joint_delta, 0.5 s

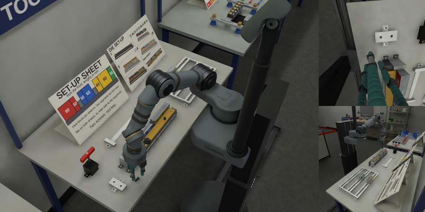R joints 11 -87 57 93 -9 35 -61, 318 364 913, 0 1 -100, 80 61 1, 40. Torso joints 885. Base. Camera -223 1033 2295, 36 -58 -73, -85 -53 0

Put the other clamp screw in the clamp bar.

R501502489542517466164500
